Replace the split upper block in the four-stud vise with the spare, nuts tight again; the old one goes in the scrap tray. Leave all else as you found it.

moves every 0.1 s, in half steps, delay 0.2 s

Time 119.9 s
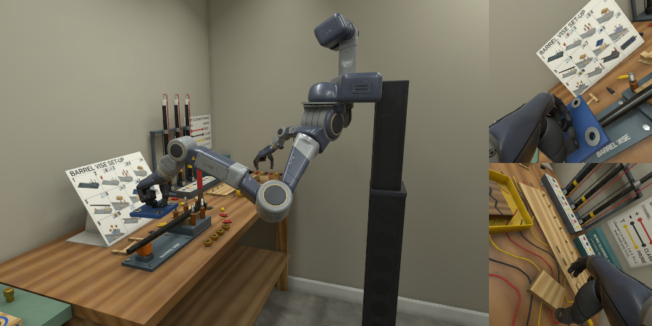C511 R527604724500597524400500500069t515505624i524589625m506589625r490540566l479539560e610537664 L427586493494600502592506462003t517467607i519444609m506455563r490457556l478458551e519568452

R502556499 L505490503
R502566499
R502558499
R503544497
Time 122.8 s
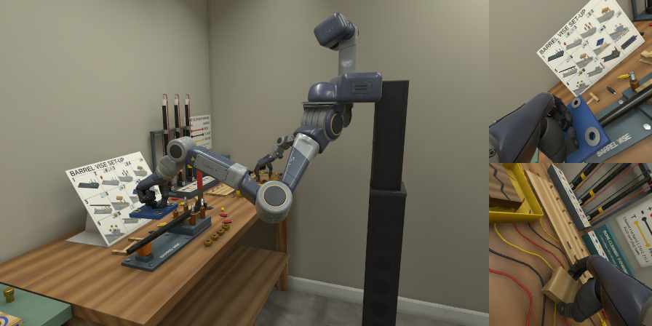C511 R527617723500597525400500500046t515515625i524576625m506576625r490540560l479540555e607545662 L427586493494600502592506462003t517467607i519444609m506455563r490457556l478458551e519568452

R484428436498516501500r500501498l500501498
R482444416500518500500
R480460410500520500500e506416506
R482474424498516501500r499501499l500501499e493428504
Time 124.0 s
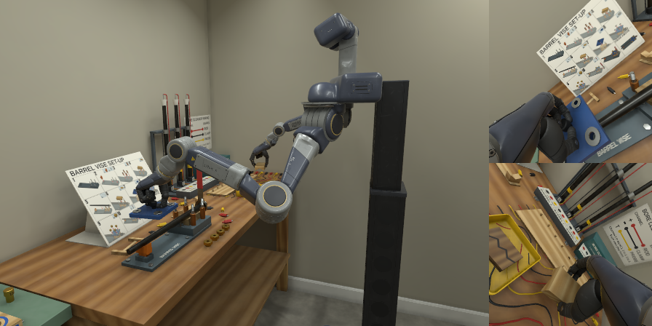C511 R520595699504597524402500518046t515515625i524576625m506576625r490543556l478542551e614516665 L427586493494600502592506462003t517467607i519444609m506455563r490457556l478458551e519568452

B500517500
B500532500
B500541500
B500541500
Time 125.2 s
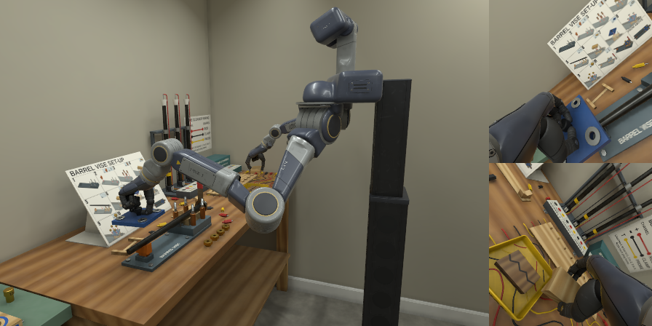C511 R514595682504597523402500519046t515515625i524576625m506576625r490543556l478542551e607516646 L420585476494600502592506462003t517467607i519444609m506455563r490457556l478458551e511568434

hold
hold
hold
R493494471 L504490501
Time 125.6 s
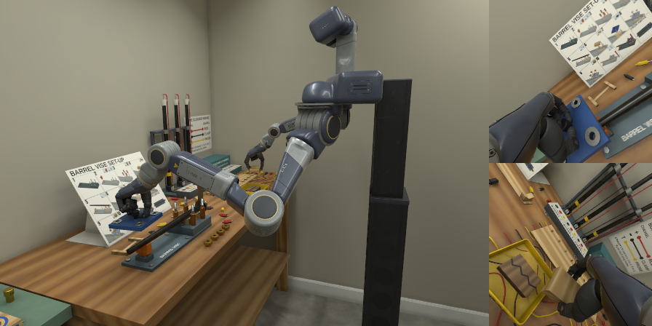C511 R512594679505597524402500518046t515515625i524576625m506576625r490543556l478542551e607516646 L419586473494600503592506462003t517467607i519444609m506455563r490457556l478458551e511568433

R482486435500502500500
R471482406
R466480391500504500500e461484504
R464478386e458492505
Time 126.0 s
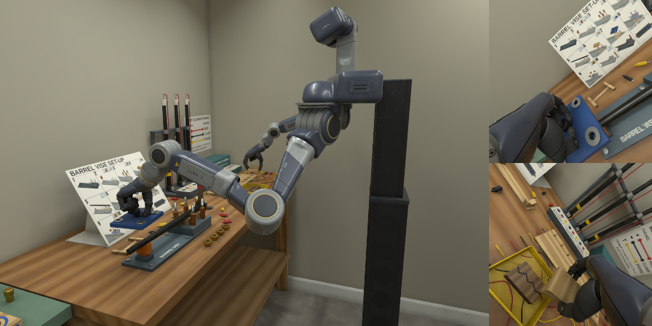C511 R510594673505597523402500519046t515515625i524576625m506576625r490543556l478542551e606513646 L420586474494600502592506462003t517467607i519444609m506455563r490457556l478458551e511568433

R464480386500504500500e447502506
R464480386500506500500e437504505
R464480386e423506501
R464478386500504500500e418506499
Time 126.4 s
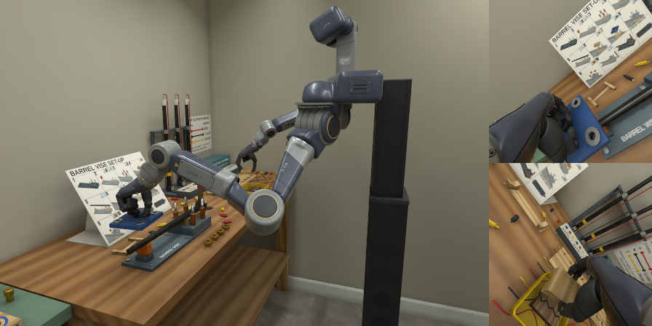C511 R500589646506597524402500522046t515515625i524576625m506576625r490543556l478542551e597511647 L420586474494600502592506462003t517467607i519444609m506455563r490457556l478458551e511568433

R464478386500504500500e405502490
R466480385498504501500e398502482
R464478386498504501500e393502473
R466480385500504500500e387500460
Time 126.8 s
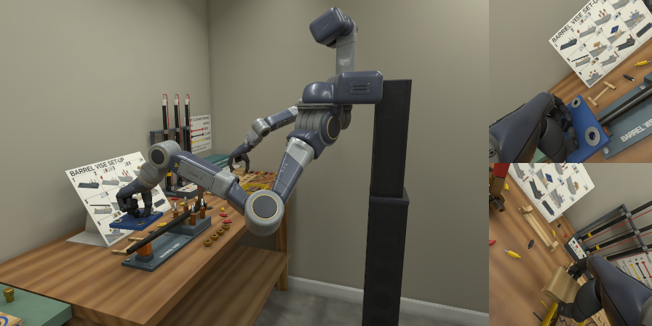C511 R491585621506597524403500525046t515515625i524576625m506576625r490543556l478542551e579512647 L420586474494600502592506462003t517467607i519444609m506455563r490457556l478458551e511569433

R466482385e388504449
R472482383500504500500e394504441
R480484383e398504429
R490492382500504500500e406506422
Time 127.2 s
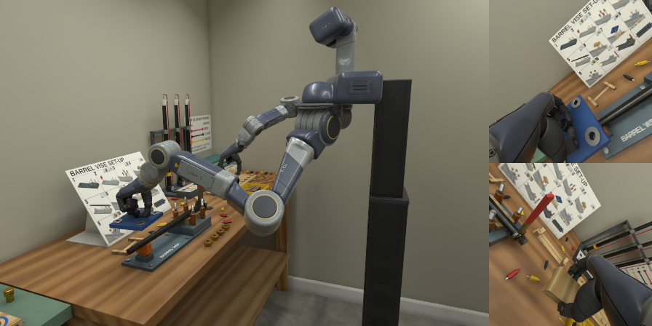C511 R483581598507597523404500527046t515515625i524576625m506576625r490543556l478542551e555512639 L420586474494600502592506462003t517467607i519444609m506455563r490457556l478458551e511569433

R498496379501506502500e412510414
R503496377501506502500e421512408
R502498380498506501500e430512398
R487500387500506500500e440516395
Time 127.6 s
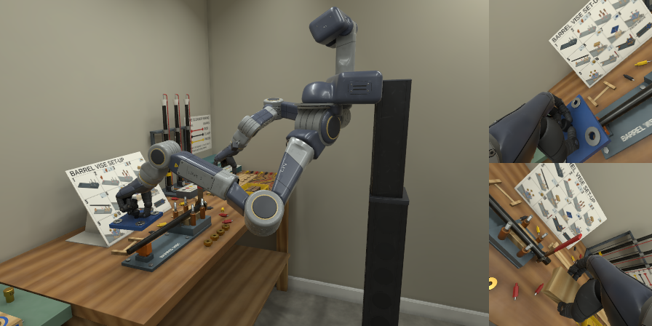C511 R479579568507597523405500532046t515515625i524576625m506576625r490543556l478542551e534514622 L419586474494600502592506462003t517467607i519444609m506455563r490457556l478458551e511569433

R466498398500504500500e452512394
R431498434e467510416 Le499496503
R401500470498502501500e481512441
R396500495e486510450
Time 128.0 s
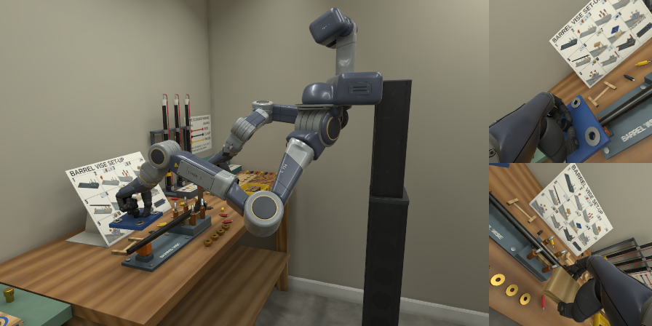C511 R473580544509597523406500535046t515515625i524576625m506576625r490543556l478542551e520516599 L420586474494600502592506462003t517467607i519444609m506455563r490457556l478458551e511569433

R407506504e490512455
R428512504
R451522503
R476524503
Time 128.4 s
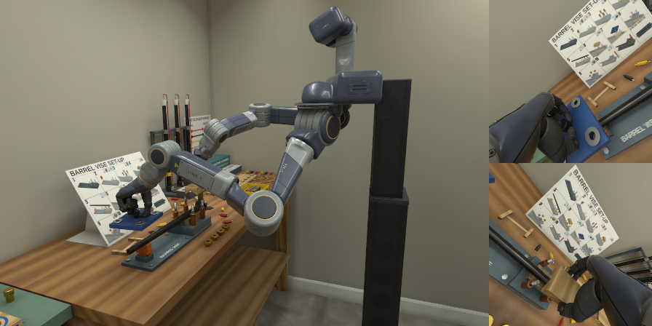C511 R451581542510597522407501536046t515515625i524576625m506576625r490543556l478542551e516518587 L419586474494600502592506462003t517467607i519445609m506455563r490457556l478458551e511569434

R495522506
R504512505
R506502505501500502500i497483497m501485496
R505498503
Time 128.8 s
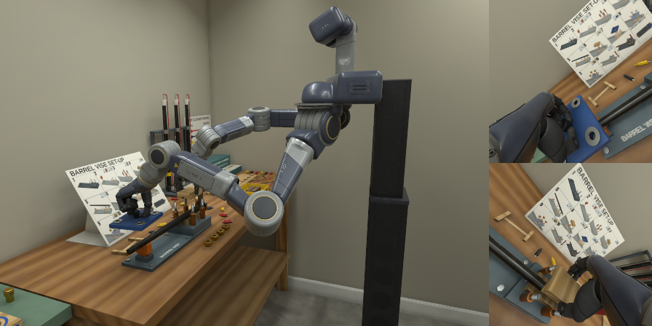C511 R446586542509597522407501536046t515515625i524576625m506576625r490543556l478542551e516522583 L420586474494600502592506462003t517467607i519445609m506455563r490457556l478458551e511569434

hold
R503500501
R499518503
R495536504501502502500 L505490503
